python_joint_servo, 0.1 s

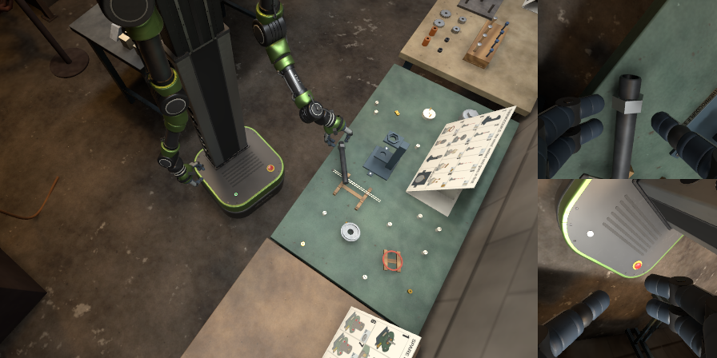R joints 100 -5 31 40 -41 97, 102 -255 639, -4 54 -84, -72 57 40, 30, tips 0 -24 145, 12 23 146, -12 23 146. L joints -5 -9 71 -75 -44 -72, 448 294 802, 30 19 -93, 58 74 34, 40, tips 0 29 145, 12 -28 147, -12 -28 147. Torso joints 815. Base. Camera 824 -387 2042, -32 24 -92, 63 77 -2
right.servo_j([1.745, -0.094, 0.541, 0.696, -0.707, 1.684])
right.gripper.move(0.030)
right.move_thumb(0.000, -0.024, 0.145)
right.move_index(0.012, 0.023, 0.146)
right.move_middle(-0.012, 0.023, 0.146)
left.servo_j([-0.084, -0.164, 1.247, -1.303, -0.770, -1.258])
left.gripper.move(0.040)
left.move_thumb(0.000, 0.029, 0.145)
left.move_index(0.012, -0.028, 0.147)
left.move_middle(-0.012, -0.028, 0.147)
torso.move(0.815)
base.move(0.000, 0.000, 0.000)

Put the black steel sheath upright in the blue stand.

right.servo_j([1.744, -0.094, 0.541, 0.696, -0.707, 1.686])
left.servo_j([-0.079, -0.147, 1.213, -1.320, -0.762, -1.236])
